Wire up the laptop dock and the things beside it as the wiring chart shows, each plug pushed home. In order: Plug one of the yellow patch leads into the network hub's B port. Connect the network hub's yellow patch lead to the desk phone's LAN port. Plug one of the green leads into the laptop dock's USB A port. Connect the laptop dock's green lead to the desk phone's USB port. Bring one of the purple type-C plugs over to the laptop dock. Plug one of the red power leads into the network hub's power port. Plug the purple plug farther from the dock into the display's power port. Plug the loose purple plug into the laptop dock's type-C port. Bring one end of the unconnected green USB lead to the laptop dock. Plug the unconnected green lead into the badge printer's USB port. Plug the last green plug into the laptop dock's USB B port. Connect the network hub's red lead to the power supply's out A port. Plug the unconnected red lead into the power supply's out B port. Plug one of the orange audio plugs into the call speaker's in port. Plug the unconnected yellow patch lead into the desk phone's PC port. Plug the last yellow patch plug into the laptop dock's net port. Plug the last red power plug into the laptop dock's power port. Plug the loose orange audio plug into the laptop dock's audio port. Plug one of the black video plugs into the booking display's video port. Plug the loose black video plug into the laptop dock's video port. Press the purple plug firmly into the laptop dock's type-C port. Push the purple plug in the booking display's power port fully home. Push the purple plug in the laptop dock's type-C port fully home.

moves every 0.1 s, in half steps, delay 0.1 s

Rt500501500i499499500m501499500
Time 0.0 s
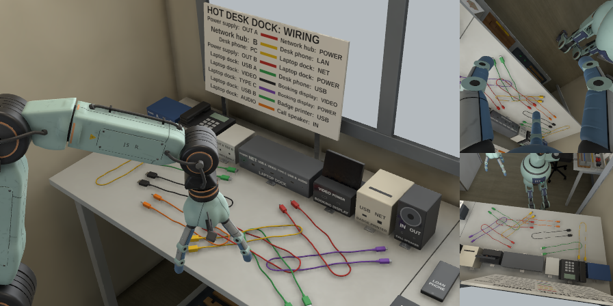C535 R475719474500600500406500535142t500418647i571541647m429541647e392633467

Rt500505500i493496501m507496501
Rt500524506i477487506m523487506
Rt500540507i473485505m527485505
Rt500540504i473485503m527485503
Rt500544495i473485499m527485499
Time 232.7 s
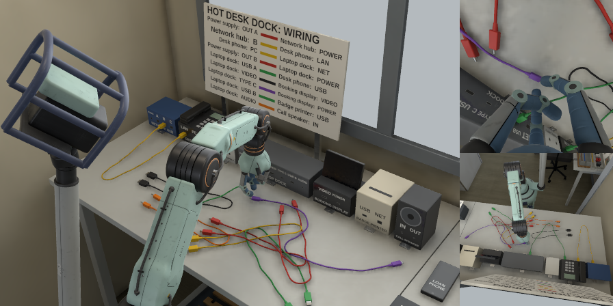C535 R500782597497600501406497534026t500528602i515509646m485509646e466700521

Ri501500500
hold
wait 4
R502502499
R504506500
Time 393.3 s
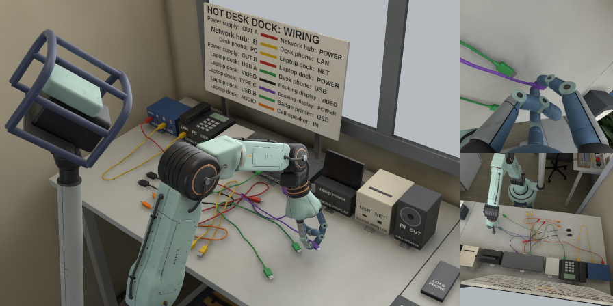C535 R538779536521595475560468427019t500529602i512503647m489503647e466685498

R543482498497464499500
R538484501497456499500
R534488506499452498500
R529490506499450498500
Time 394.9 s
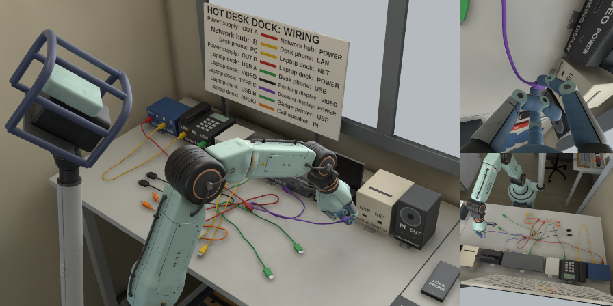C535 R559772550532593517578464550019t500529602i512503647m489503647e469685495

R499508538502458499500
R495508540500470500500
R492510537500482500500
R491508528
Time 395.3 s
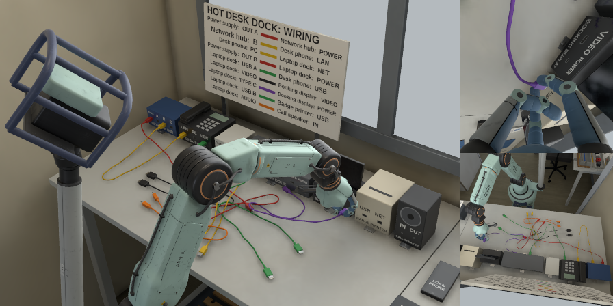C535 R559773558527593525562463570019t500529602i512503647m489503647e473687497

R494504517
R497502506
hold
R500500500
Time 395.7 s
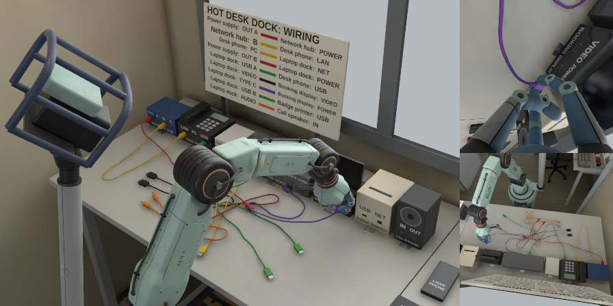C535 R558774561527593526560463571019t500528602i512503647m489503647e473688498

hold
hold
R495506507
R491512517503498501500
R487518526505496501500
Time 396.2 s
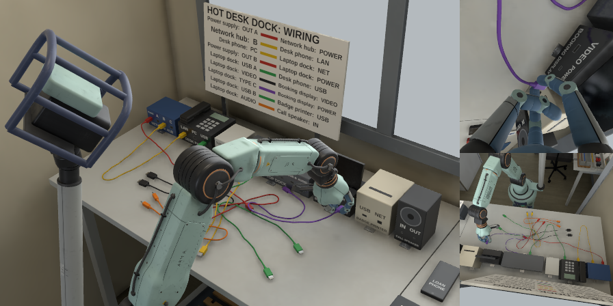C535 R557775563527593526560463570019t500529602i512503647m489503647e473688499

R486524531507494500500
R489526532509494499500
R494526529509496499500
R499520522504496500500
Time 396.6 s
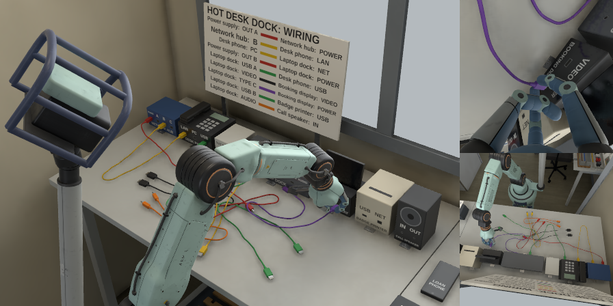C535 R554780569525591532558459571019t500528602i512503647m489503647e474690501

R501512513
R501506506
hold
hold
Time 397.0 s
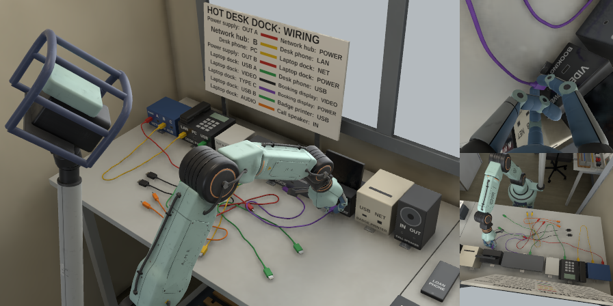C535 R555783572525591534557458571019t500529602i512503647m489503647e476691502

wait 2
R503498501500502500500
R504498502500504500500
R504498502
R504500502
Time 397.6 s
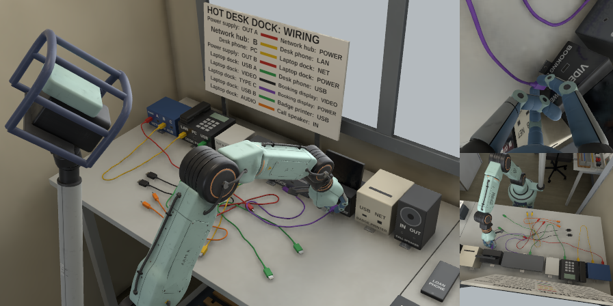C535 R555782572525591533558458570019t500528602i512503647m489503647e476692503

hold
R501500502
hold
hold
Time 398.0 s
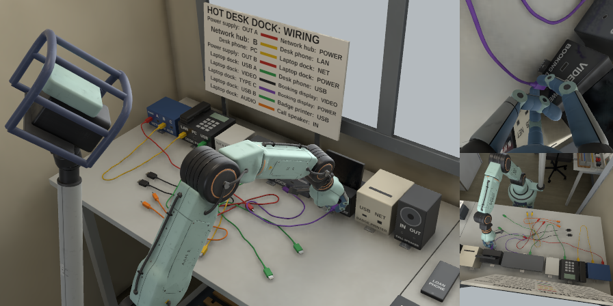C535 R556782573526591533558458570019t500529602i512503647m489503647e476692503

hold
R499500503
hold
R502500503
hold
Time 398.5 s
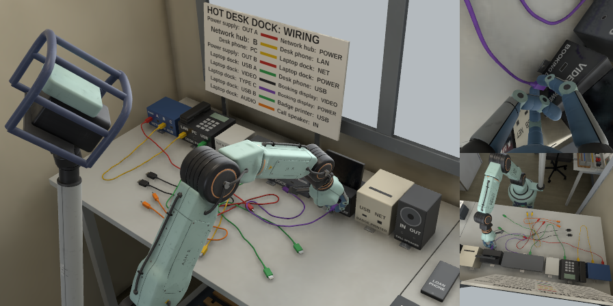C535 R556782573526591533558458570018t500528602i512503647m489502647e476692503

R502500503
hold
hold
R500500500
R496500498
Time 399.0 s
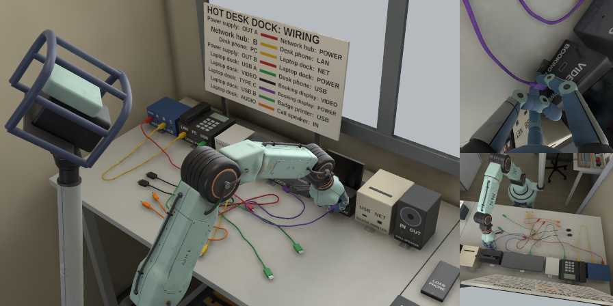C535 R556782573525591533558458570018t500529602i512502647m489502646e477692503

hold
R497500499
R498502501
R499500503
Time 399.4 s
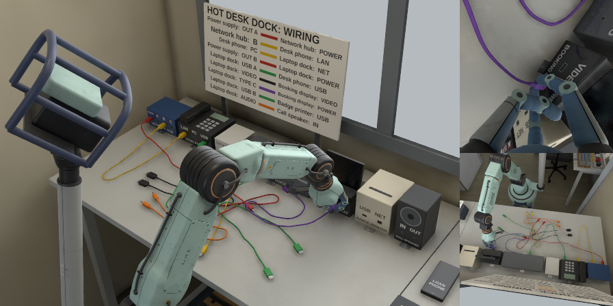C535 R555782573526591533558458570018t500528602i512502647m489502646e476692503

R502500503
R504500502
R504500502
hold
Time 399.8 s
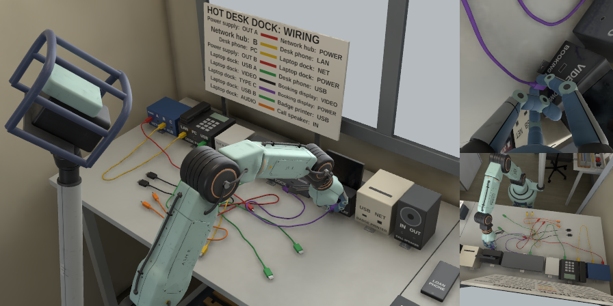C535 R555782573526591533558458570018t500528602i512502647m489502646e476692503

hold
R500500500
R496500498
hold
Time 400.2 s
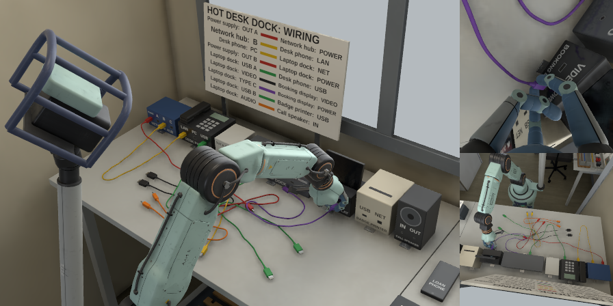C535 R555782573526591533558458570018t500529602i512502647m489502646e476692503

R499500498
hold
R501500502
R503500505
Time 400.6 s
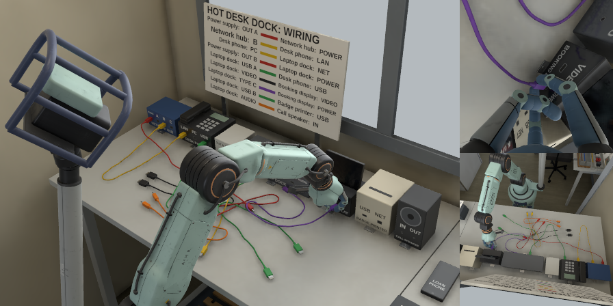C535 R555782573526591533558458570018t500528602i512502647m489502646e476692503

R505500504
R505500504
hold
R503500505
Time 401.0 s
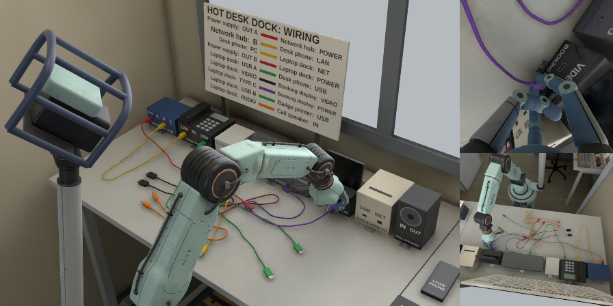C535 R556782574525591533558458570018t500529602i512501647m489501646e477692503

hold
hold
hold
hold
hold
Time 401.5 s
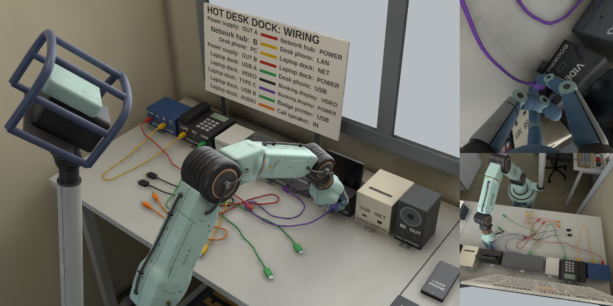C535 R556782574525591533558458570018t500528602i512500647m489501646e477693504

hold
R505500504500496500500
R507500505500492500500
R507500505500490500500
R507500505502492499500
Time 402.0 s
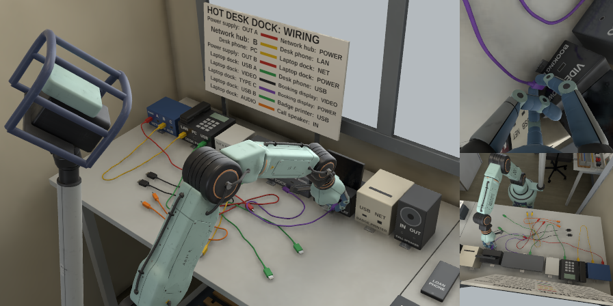C535 R556782574524591534556459572018t500529602i512500646m489500645e477693504

R506500506502500499500
R503502505500506500500
R501502506500508500500
R501500506502508499500
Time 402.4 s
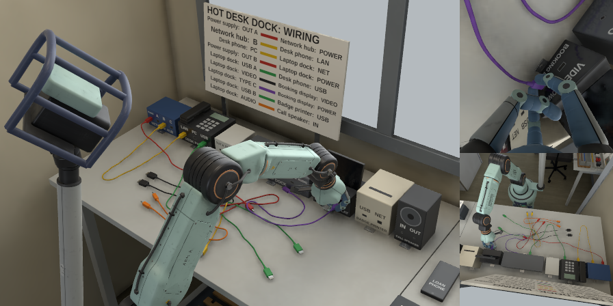C535 R556782574524591534556459572018t500528602i512499646m489499645e478693504

R501500506501508497500i495509501m503508502
R501500506499510498500i492514501m505514503
R501500506500510500500i489517500m508519503
R500500504500508500500i485515496m512517499
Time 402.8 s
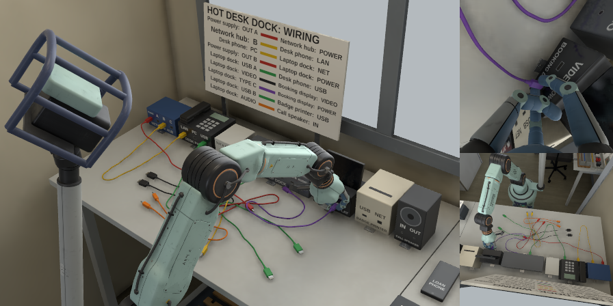C535 R556782575527591532561458568022t500528602i512508649m487507649e477693504

R501498502500502500500i483507493m516508494
R505498504502494499500i482501491m517503492
R506498503502490499500
R505498501502490499500
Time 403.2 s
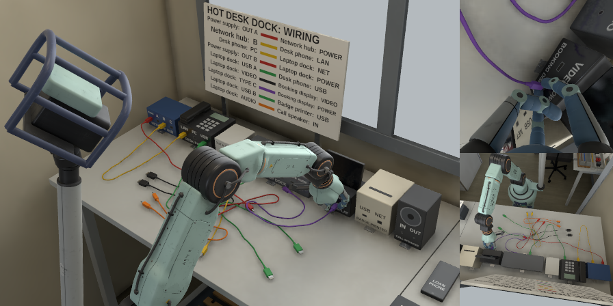C535 R556783575526591532561458568026t500529602i510512648m487512650e477693504

R504498502500490500500
R505498501499490498500
R506498503501490497500
R506498503502492499500
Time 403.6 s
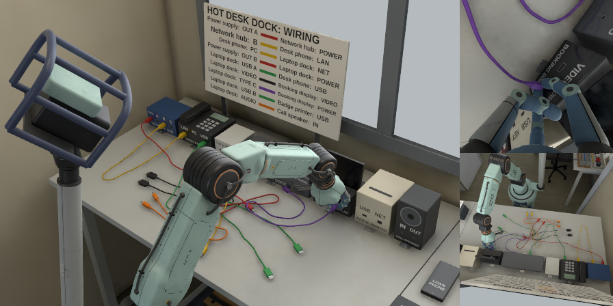C535 R556783574524591534556459572025t500529602i510513648m487511650e478693504

R505498504500500500500
R503498505500506500500m517506494
R501498506500508500500
R501498506502510499500
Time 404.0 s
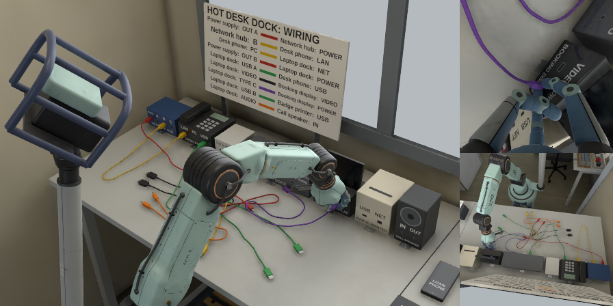C535 R556782574524591534557459571025t500528602i510513648m487511650e478693504

R501498506502508499500
R503498505500504500500
hold
R505498504499498498500
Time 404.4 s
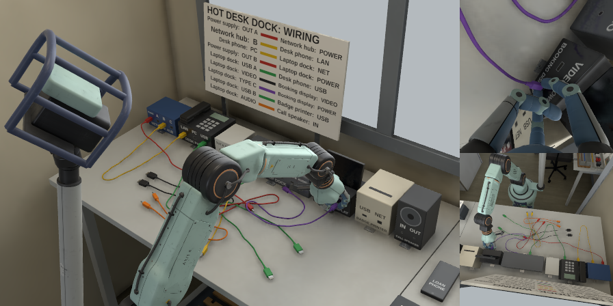C535 R556782575526591532560459568025t500529602i510512648m487511650e477693504

R505498504501496497500
R505498504502496499500
hold
hold
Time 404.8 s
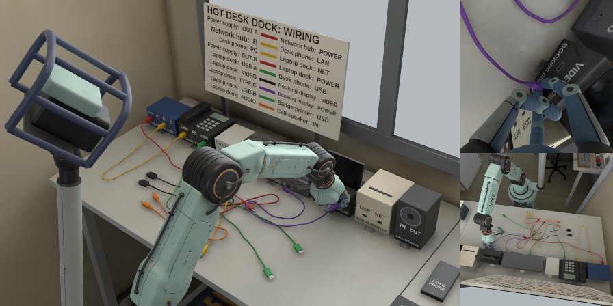C535 R556782575525591533559459570025t500528602i510512648m487511650e478693504

R502498503
R501498502
R500498500
R499498498
hold
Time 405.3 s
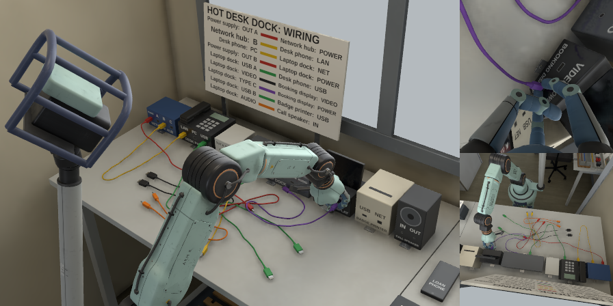C535 R556783574525591533559458570026t500528602i510514648m486512650e477693504

hold
hold
R493498492
R485500483
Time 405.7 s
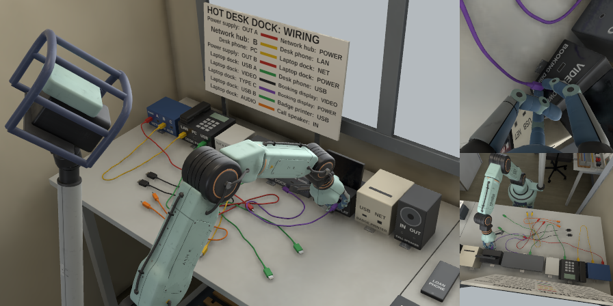C535 R556783574525591533558458570027t500529602i510514648m486514650e477693504

R477504469500504500500
R472508461498512501500
R472508461497530502500
R478508462496548505500
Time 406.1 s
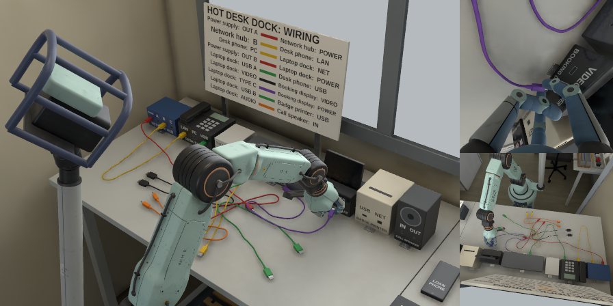C535 R551783567528591531563459565030t500528602i509515648m486519651e473689500

R482508464496558505500
R486506469496560505500
R488502472497562506500
R488502472498564508500
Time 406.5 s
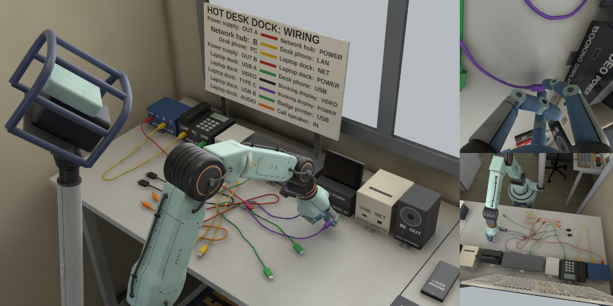C535 R547785559534593515587463534030t500529602i509515648m487520651e469686499

R487502473500566507500
R488502475500564507500
R488500475500564507500
R487500478500562507500
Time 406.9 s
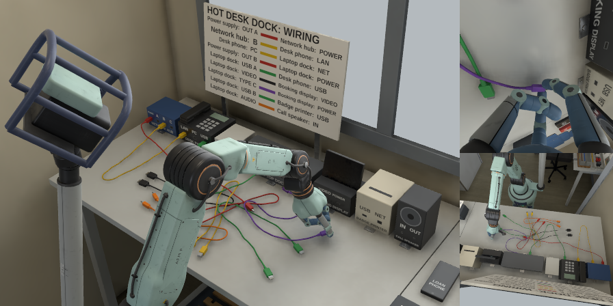C535 R544785553532595498594468488031t500528602i509515648m487520651e468687500

R484502477500564507500
R484502477502564508500
R483502475504562507500
R480500474503562505500
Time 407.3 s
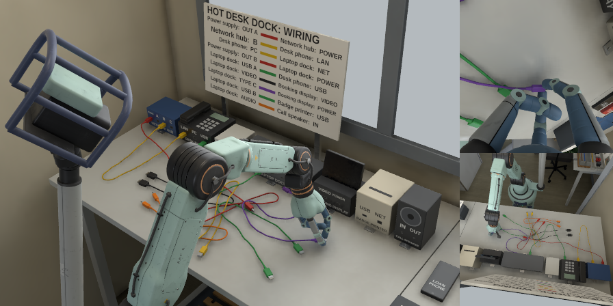C535 R541786547522596486579473445031t500529602i509514648m487521651e470688502

R478500474505560504500
R474500471505558504500
R472500472505548504500
R473502474502534503500
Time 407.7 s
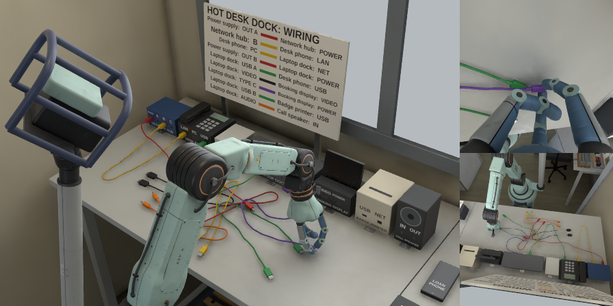C535 R535786541512598481548478415031t500528602i509514648m487521651e470688500

R480502482501518502500
R487500489
R493500495
hold
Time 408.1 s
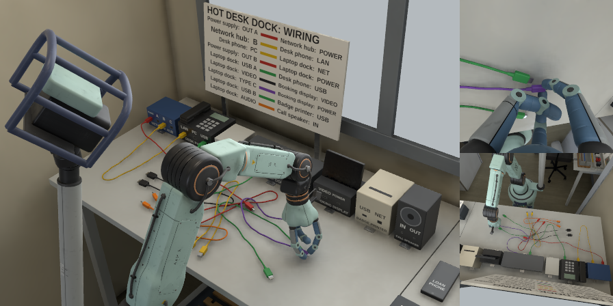C535 R531786537509598481538479410031t500528602i509514648m487521651e467686498

hold
hold
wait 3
R502500499501500502500
R504500500505508504500
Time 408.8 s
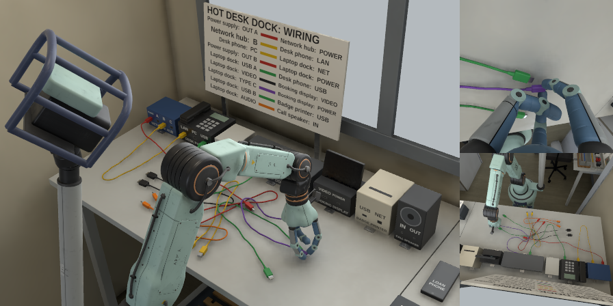C535 R531786537509598481538479410031t500528602i509514648m487521651e467685498

R506502503509516508500
R507502505512516509500
R506502503510512506500
R503506501505508504500
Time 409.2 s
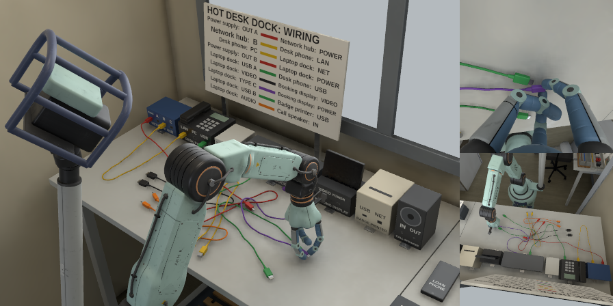C535 R532786538502599486531486406031t500529602i509514648m487522651e469686498

R500508500
R500508500500500500500
R500508500
hold
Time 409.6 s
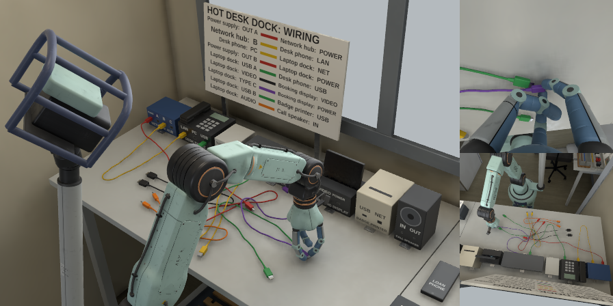C535 R532788538500599488528489405031t500528602i509514648m487522651e470687498

hold
hold
hold
R502500503
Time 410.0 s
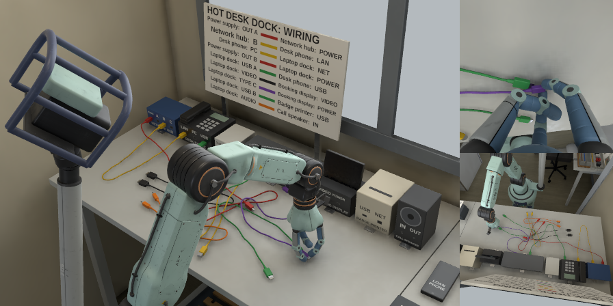C535 R532788538500599488528489405031t500529602i509514648m487522651e470687498

R504500507
hold
R501502502
hold
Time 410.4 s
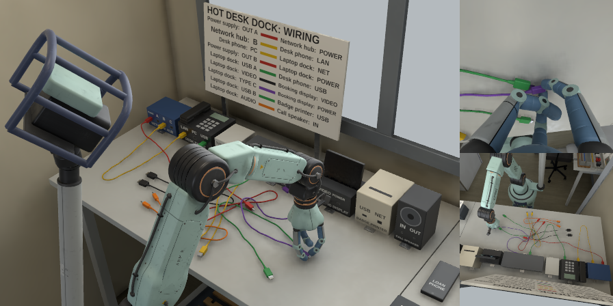C535 R533788539500599488528489405030t500528602i508513647m487523651e471687499

hold
hold
Ri504502500m499489497
Ri507504500m486484497
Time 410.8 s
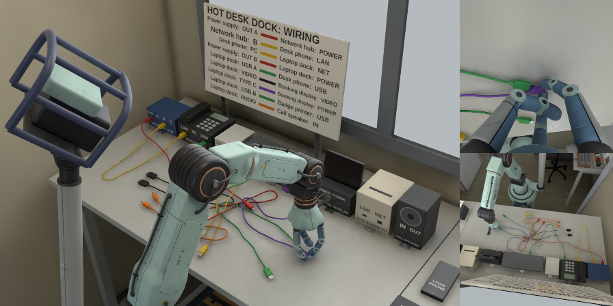C535 R533788539500599488528489405031t500529602i508513647m487523651e471687499

Ri509506500m483486497
Ri506505500m487486495
Ri502498500m503498498
Ri499494500m510503500
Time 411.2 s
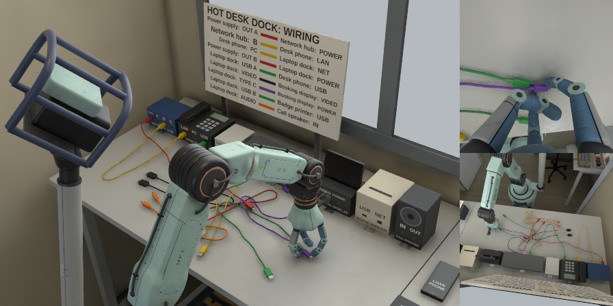C535 R533789539500599488528489405038t500528602i516517647m472505647e471687499

Ri499493499m511506501
hold
hold
Ri500499500m501501500
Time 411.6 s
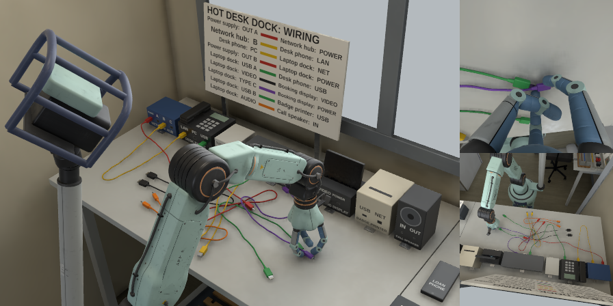C535 R533789539500599488528489405029t500528602i516511647m482509647e471687499

hold
R498500501500494500500
R497500499502482499500
R496500498502474499500
